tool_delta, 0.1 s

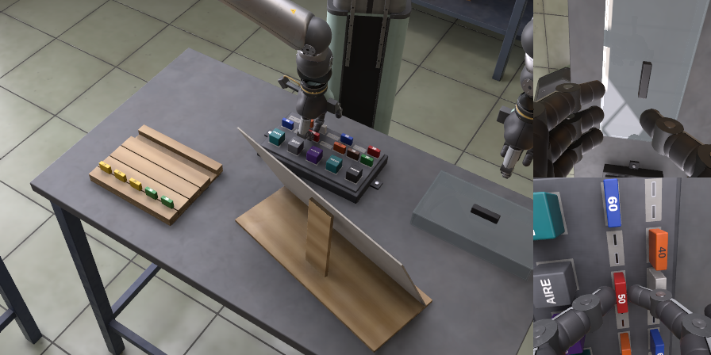R 100 1155 1146, 4 100 9, 56 -9 83, 8, tips 0 -14 144, 23 79 145, 0 12 146, -23 79 144. L 479 1019 919, 4 100 6, -54 7 -84, 29, tips 0 24 145, 23 -23 147, 0 -23 147, -23 -23 147. Base. Camera 2075, -1 76 66, 100 1 0

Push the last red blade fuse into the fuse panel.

R503499484500500500503t500499500i500502499m500501500r500502499 L500500500500500500501t500500500i500500500m500500500r500500500 B500500500
